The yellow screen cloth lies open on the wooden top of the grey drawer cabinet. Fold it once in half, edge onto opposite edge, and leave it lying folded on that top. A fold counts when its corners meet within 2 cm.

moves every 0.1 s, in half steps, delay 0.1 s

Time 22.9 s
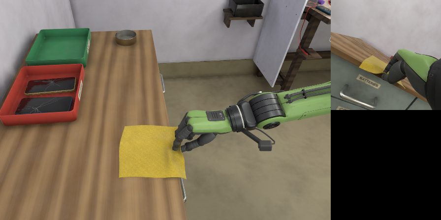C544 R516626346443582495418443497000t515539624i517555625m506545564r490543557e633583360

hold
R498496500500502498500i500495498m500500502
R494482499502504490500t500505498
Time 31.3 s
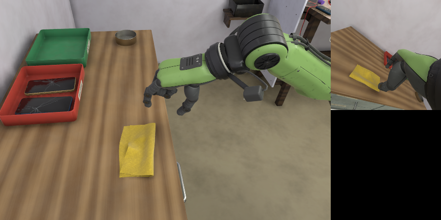C544 R506591345476596517404475507036t515512624i515582626m507544574r490540566e605583354

hold
hold
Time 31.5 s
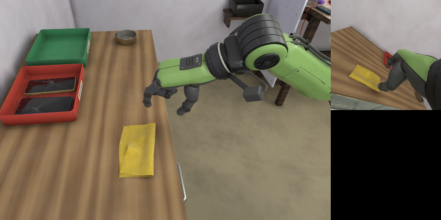C544 R506591345476596517404475507036t515512624i515582626m507544574r490540566e605583354

hold
hold
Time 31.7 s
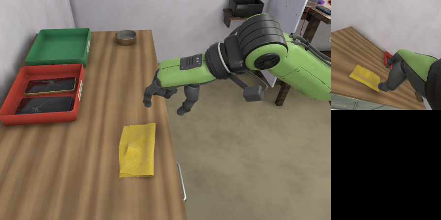C544 R506591345476596517404475507036t515512624i515582626m507544574r490540566e605583354

hold
hold
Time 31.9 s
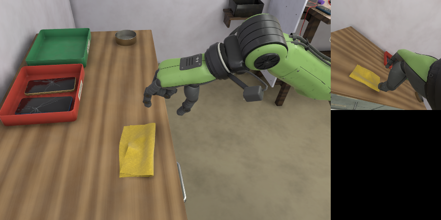C544 R506591345476596517404475507036t515512624i515582626m507544574r490540566e605583354

done
